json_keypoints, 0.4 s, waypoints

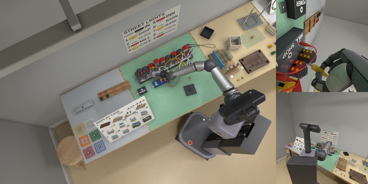R 704 -103 123, 73 -36 -59, 56 81 20, 0, tips 16 29 90, 16 46 91, 5 38 53, -8 36 47. Base. Camera 331 388 1687, 22 -17 -96, -82 -56 -9
{"arm": {"points": [616.8, -60.0, 193.9, 698.3, -111.1, 121.4, 709.5, -94.9, 125.4], "thumb": [16.1, 29.4, 89.6], "index": [15.6, 46.5, 91.1], "middle": [5.2, 37.7, 52.6], "ring": [-8.3, 35.9, 47.1]}, "base": [0.0, 0.0, 0.000]}

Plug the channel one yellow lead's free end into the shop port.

{"arm": {"points": [644.4, -43.7, 152.9, 727.9, -95.6, 83.3, 739.0, -79.5, 87.5], "thumb": [18.7, 49.0, 77.6], "index": [20.7, 27.6, 77.2], "middle": [5.2, 37.8, 52.5], "ring": [-8.3, 35.9, 47.0]}}
